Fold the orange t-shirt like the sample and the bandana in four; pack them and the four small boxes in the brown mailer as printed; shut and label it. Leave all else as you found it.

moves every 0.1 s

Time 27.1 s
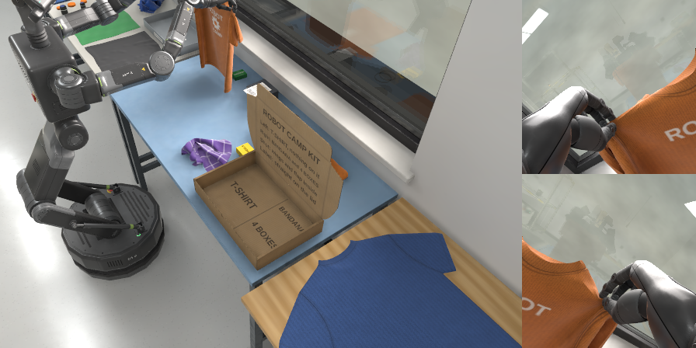C547 R468733705546583532568444547000t515548621i524556625m503556625r488551622l472553609e405743612 L430733759546583532432556452000t517452621i521439626m504445624r488447622l472445609e324747725

Lt503478488m501507497
Lr500501500
hold
Ll500501500
hold
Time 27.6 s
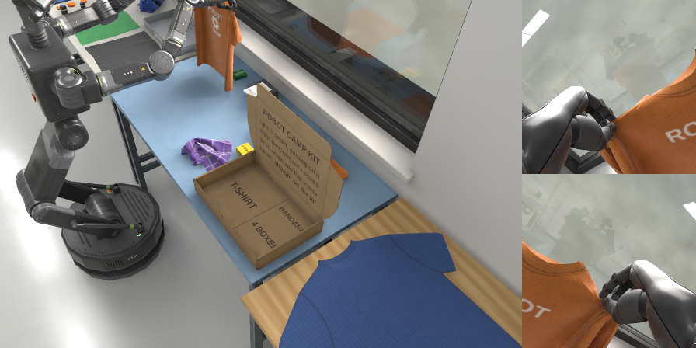C547 R467732705546583532568444547000t515548621i524556625m503556625r488551622l472553609e405743612 L430732759546583532432556453000t517452621i521439626m504444624r488448622l472446609e324747725

R500499498
hold
L498499498
R499499498
hold
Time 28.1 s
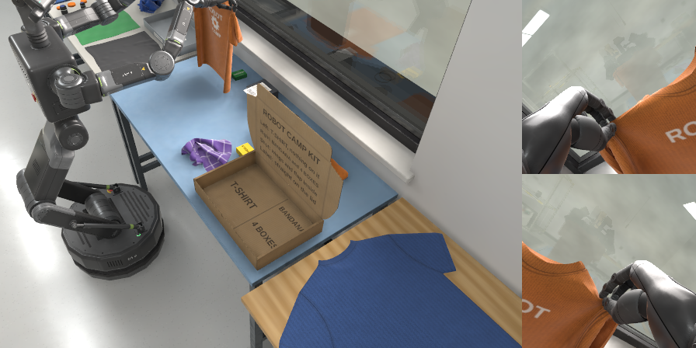C547 R468732705546583532568444547000t515548621i524556625m503556625r488551622l472553609e405743612 L430733758546583532432556453000t517452621i521439626m504444624r488448622l472446609e324747725

hold
hold
hold
L499498499
hold
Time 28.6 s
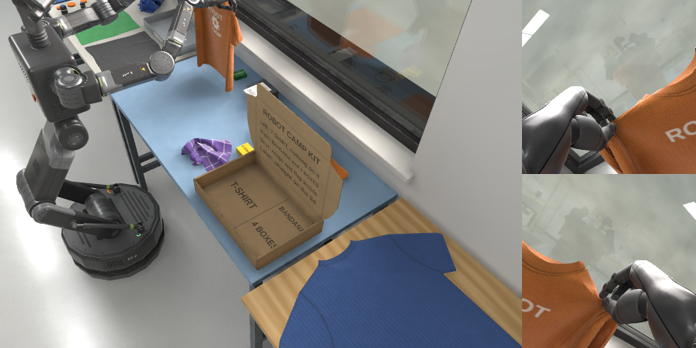C547 R468733705546583532568444547000t515548621i524556625m503556625r488551622l472553609e405743612 L430733759546583532432556453000t517452621i521439626m504444624r488448622l472446609e324747725

hold
hold
hold
hold
hold
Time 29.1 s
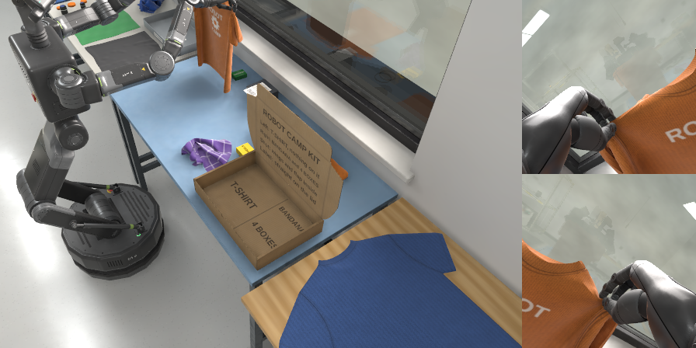C547 R468733705546583532568444547000t515548621i524556625m503556625r488551622l472553609e405743612 L430733759546583532432556453000t517452621i521439626m504444624r488448622l472446609e324747725

hold
hold
hold
hold
hold
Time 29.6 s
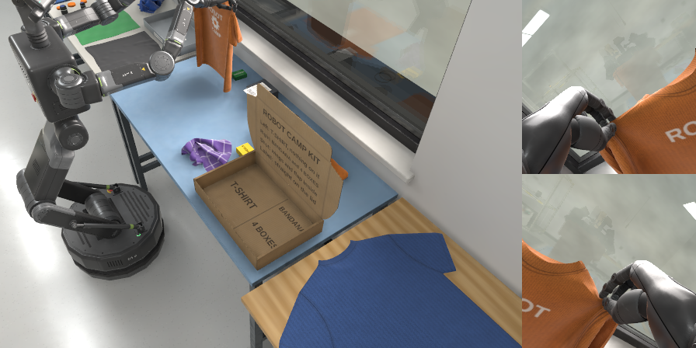C547 R468733705546583532568444547000t515548621i524556625m503556625r488551622l472553609e405743612 L430733758546583532432556453000t517452621i521439626m504444624r488448622l472446609e324747725

hold
hold
hold
hold
hold
R496501496 L496502497
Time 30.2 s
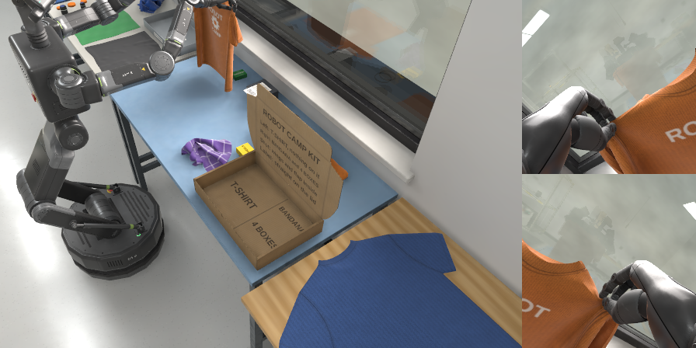C547 R468733705546583532568444547000t515548621i524556625m503556625r488551622l472553609e405743612 L430733758546583532432556453000t517452621i521439626m504444624r488448622l472446609e324747725

R492505493 L492505494
R488509490 L487509491
R484512489e506515486 L484511489
R482514488 L483514487
R481516486 L481515486e484516509
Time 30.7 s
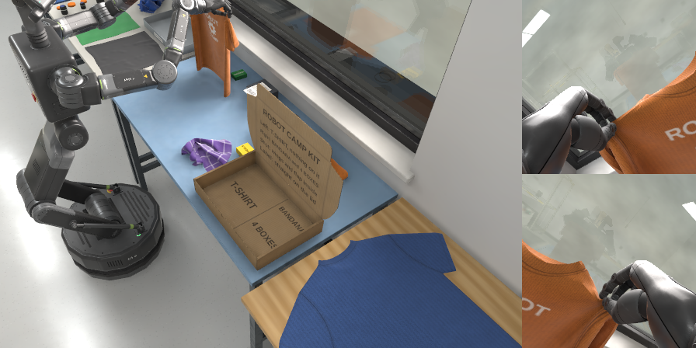C547 R461738701546583532568444547000t515548621i524556625m503556625r488551622l472553609e408751605 L424738754546582532432557453000t517452621i521439626m504444624r488448622l472446609e318755728

R481518486 L480517486
R481518486 L480518486
R481517487 L481517487
R481517486 L482517487
R481518486 L482518487
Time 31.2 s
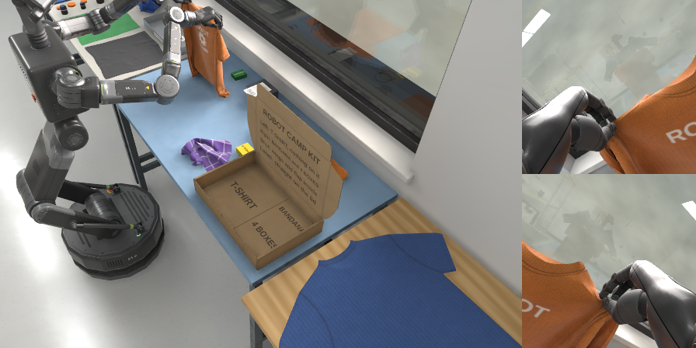C547 R451748694546583532568444547000t515548621i524556625m503556625r488551622l472553609e409762597 L414748747546582532432557453000t517452621i521439626m504444624r488448622l472446609e309765732

R481518487 L481518486
R482518487499500501500e500512487 L481518487499500501500
R482519487 L482518487
R482519487 L482519487
R482519487499500501500 L482519487499500501500
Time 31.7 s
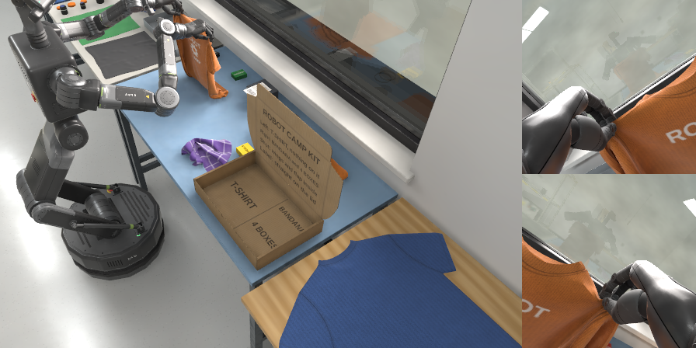C547 R441759687546583532568444547000t515548621i524556625m503556625r488551622l472553609e409770590 L404759740546583532432556452000t517452621i521439626m504444624r488448622l472446609e300773733

R482518487 L482519487
R482519487499500501500 L482519487e484509502
R482519487 L483519487500500501500
R483519487 L483519488
R483520487499500501500e496511487 L482520487499500501500
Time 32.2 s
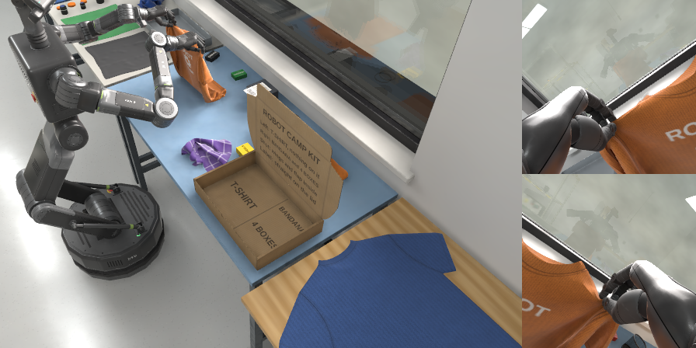C547 R432769680545584531569446548000t515548621i524556625m503556625r488551622l472553609e407778583 L395770734545584531431555452000t517452621i521439626m504444624r488448622l472446609e291779733

R482521488e496510488 L482520487
R482520488 L483520487499500501500
R483520488 L483520488
R483519487500500501500 L483519488500500501500
R483520487499500501500 L483519487500500501500
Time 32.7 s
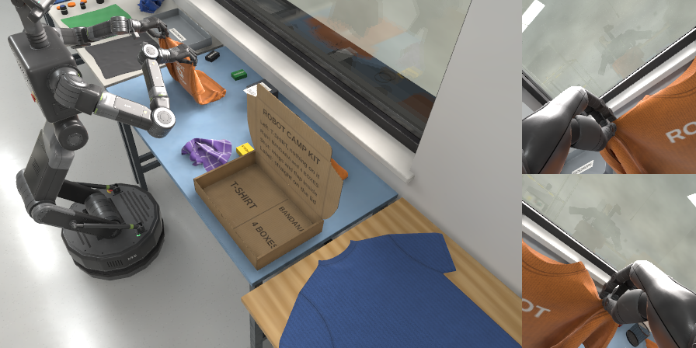C547 R423781674544585531570447548000t515548621i524556625m503556625r488551622l472553609e404785577 L385781727544585530431553451000t517452621i521439626m504445624r488448622l472446609e281785732

R483520487499500501500 L483520487
R483520488499500501500 L483520488499500502500
R483520488499500501500 L483520488
R483520488499500501500e494509489 L483520488499500502500
R483520488499500502500e495508489 L483520488
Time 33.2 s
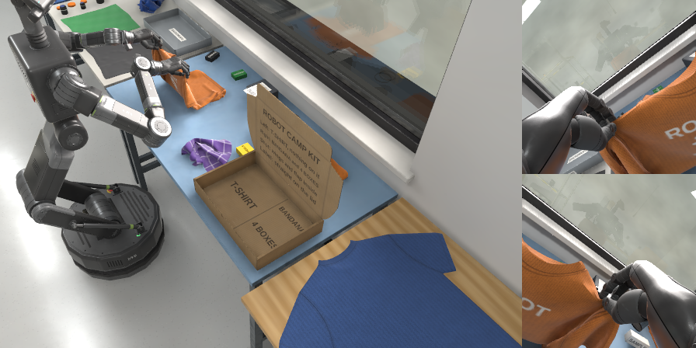C547 R414792668542586529570449549000t515548621i524556625m503556625r488551622l472553609e400791571 L376792721542586529429551451000t517452621i521439626m504445624r488448622l472446609e272790730

R483520488e493509490 L483520488499500502500
R483520488499500501500e492510489 L483520488
R484520488499500501500 L483520488499500501500
R484520488499500502500 L484521488499500502500e484503496
R484521488499500502500 L484521488499500502500e485503496
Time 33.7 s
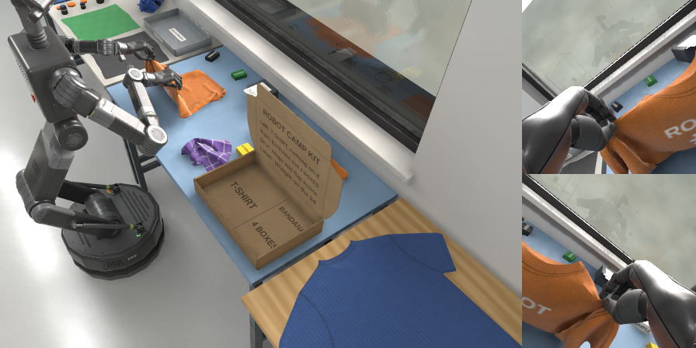C547 R405804661540588528572452550000t515548621i524556625m503556625r488551622l472553609e396796564 L367804715540588528428548450000t517452621i521439626m504445624r488448622l472446609e263793727

R484521488 L484520488e484504495
R484521489499500501500 L484521488499500501500
R483521489498500502500 L484521489499500502500
R483521488 L484521489499499502500
R484520488499500501500 L484520489499500502500
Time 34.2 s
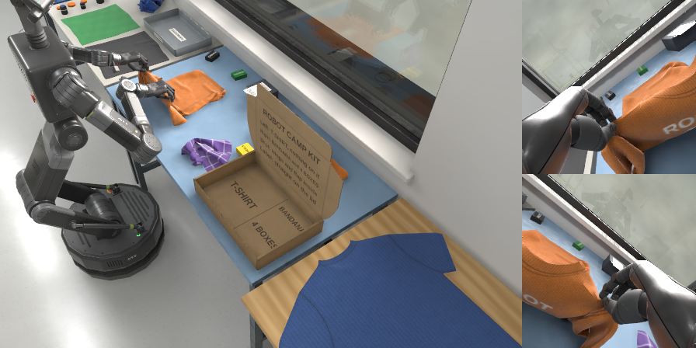C547 R396815655537589526573454551000t515548621i524556625m503556625r488551622l472553609e390801558 L359816708537589526427546449000t517452621i521439626m504445624r488448622l472446609e255796724

R484521489499500502500 L484521488499500502500
R484521489e491505490 L484521488
R484521488e491504490 L484521488499500501500
R485520488 L484520489
R484521488 L484521489
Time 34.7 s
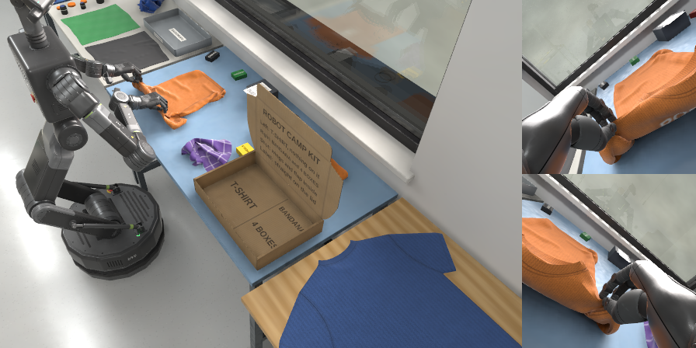C547 R387827649536590525574456551000t515548621i524556625m503556625r488551622l472553609e385805552 L350827702535590525426543448000t517452621i521439626m504445624r488448622l472446609e247797719

R483521489 L484520488
R484520489 L484520488e487500494
R485519489 L485519489
R487517490 L487517491
R490513493 L490513493
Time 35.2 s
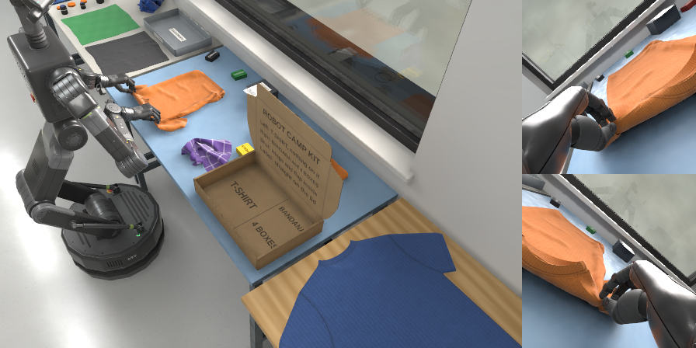C547 R378837643536590525574456551000t515548621i524556625m503556625r488551622l472553609e378808547 L341837696536590525426543448000t517452621i521439626m504445624r488448622l472446609e240798715

R493509495 L493509495
R497505498 L497505498
Re503499501
hold
L501499500
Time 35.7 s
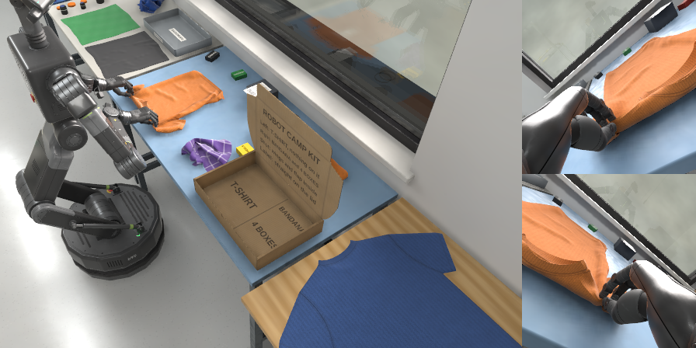C547 R376840642536590525574456551000t515548621i524556625m503556625r488551622l472553609e377808546 L339840695536590525426543448000t517452621i521439626m504445624r488448622l472446609e238798714

L501499500
hold
R502500500 L502500501
R503500501 L503500502
hold
R501500501
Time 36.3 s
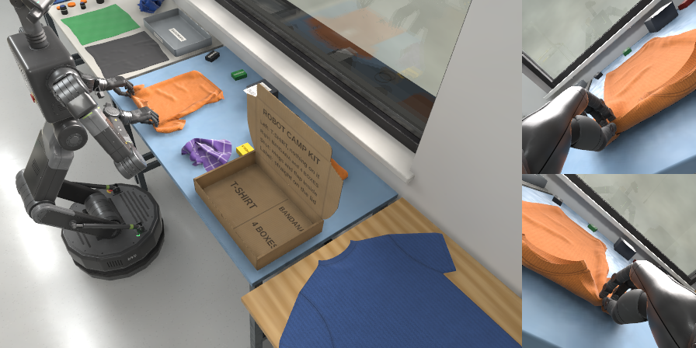C547 R377840642536590525574456551000t515548621i524556625m503556625r488551622l472553609e377808546 L339840695536590525426543448000t517452621i521439626m504445624r488448622l472446609e238798714

L501500500
hold
R501500500
hold
R500500499t503517492i496487495m502493497r500501500l500502500 L500500500t501484493i499518494m500505498r500499500l500499500
R499500499t501502499i497495498m501497499r500504500l500505500 L499499499t500499500i499509497m500501500r500495500l500495500
R498499498t500488503i498502500m501502500r500508500l501506500 L498499498t499511503i500503499m500497501r500493500l500495500
R498499498t501488503i498501500m500501500r500506500l500505500 L498499498t498512503l500495500
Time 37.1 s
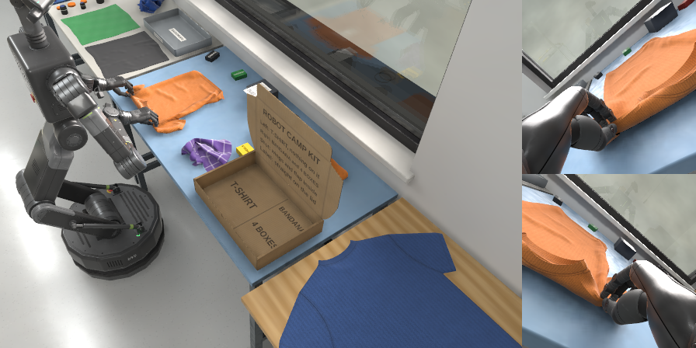C547 R376840642536590525574456551000t514545622i522557625m504557625r488555622l472557609e377808546 L339840695535590525426543448000t516456622i521440626m504444625r488444622l472442609e238798714

R499499498t501484503i498506500m500506500r500507500l500507500 L498499499t498516502i500498499m500494500r500494500l500493500
R499499499t500494501i499502500m500502500r500502500l500503500 L498499499t499507501i500498500m500498500r500498500l500497500
R498499499t500494500i500506500m500506500r500506500l500507500 L498500498t500506500i500494500m500495500r500495500l500494500
R498500499t500499500i501501500m500501500r500502500l500502500 L498500498t500501500i500497500m500497500r500497500l500497500
R498500498t500495500i501506500m500506500r500506500l500506500 L499499498t500504500i500494500m500494500r500494500l500494500
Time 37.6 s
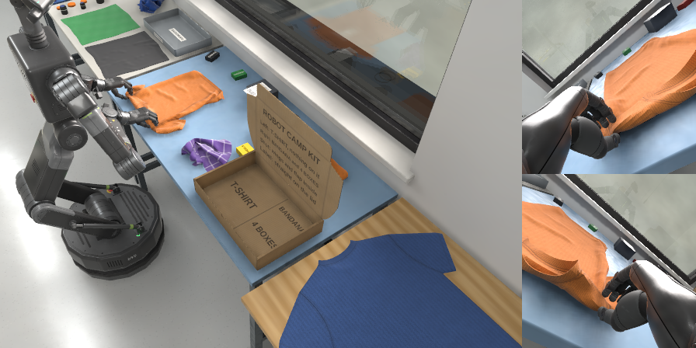C547 R375840641536590525574456551016t515531624i521563625m504563625r488563622l472565609e376808545 L337840694536590525426543448017t515470624i521437625m504437625r488437622l472435609e237798714

R499499498t500499500i500502500m500501500r500502500l500501500 L499499499t500502500i500498500m500498500r500498500l500498500
R499499498t500494500i500506500m500506500r500506500l500506500 L498499499t500506500i500495500m500495500r500495500l500495500
R498499499t500498500i500501500m500501500r500501500l500502500 L498499498t500502500i500498500m500498500r500498500l500498500
R495499497t500495500i500504500m500505500r500505500l500505500 L495499496t500504500i500496500m500496500r500496500l500496500
R491499494t500499500i500501500m500501500r500501500l500501500 L492499494
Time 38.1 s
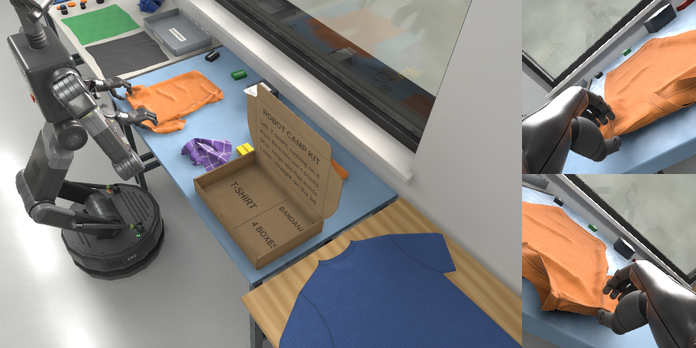C547 R373839639536590525574456551026t515526625i521567625m504568625r488568622l472570609e375809545 L336840692536590525426543448027t515474624i521432625m504432625r488431622l472430609e236797713

R489500492t500496500i500504500m500504500r500504500l500504500 L490499493t500504500i500497500m500497500r500497500l500497500
R489499492t500498500i500501500m500501500r500501500l500501500 L489499492
R488497491t500497500i500503500m500503500r500503500l500503500 L487498490i500498500m500498500r500498500l500498500e493496499
R488495491m500501500r500501500l500501500 L487495491t501502500i500498500m500498500r500498500l500498500
R495491496t500498500i500502500m500502500r500502500l500502500e500501501 L495490496501500499500
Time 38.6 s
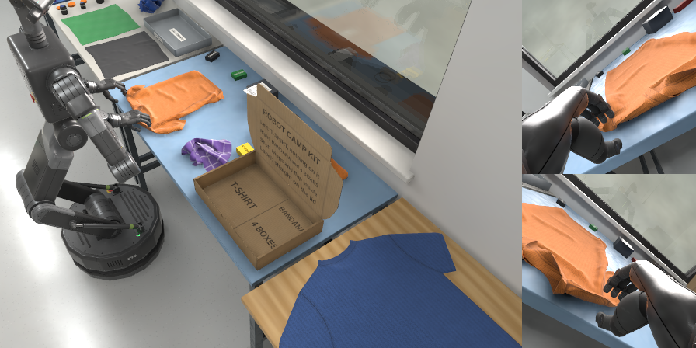C547 R366838635536590525574456551034t515522625i521572625m504571625r488572622l472574609e372809542 L329838688536590525426543448035t515478624i521428625m504428625r488428622l472426609e232796712

R505487503501500499500e505500505 L505487503501500498500r500499500l500498500
R511485507502500497500t500498500i500501500m500502500l500502500e506499506 L511485508502500497500i500499500m500499500r500499500
R513484508i500502500r500501500e506498506 L513484509t500501500m500499500r500499500
R516483509r500501500e509496507 L515484511
R521484511499500501500m500501500r500501500l500501500e513494509 L518483515499500501500t500502500i500499500m500499500r500499500l500499500
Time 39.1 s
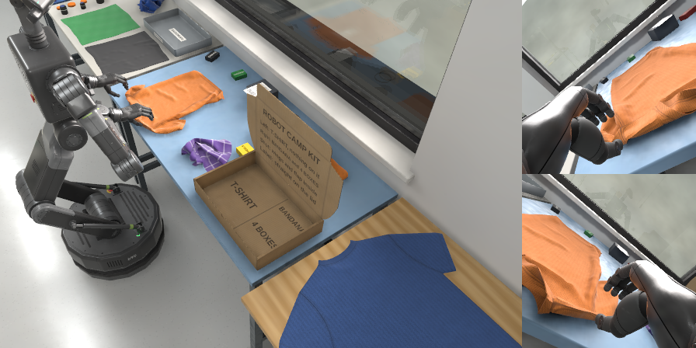C547 R371830638538588527573453550038t515520625i521574625m504574625r488574622l472576609e375809545 L333831691539588527428547449038t515480624i521427625m504426625r488426622l472424609e234795714

R525484512498500502500r500501500e516493510 L520483518498500502500t500501500
R525484513498500503500e516493511 L521484519498500503500
R525485513497500505500e517492512 L522485519497500505500
R525486513496500507500e517491514 L522486518496500506500
R526487514495500507500e518491516 L523487518495500507500
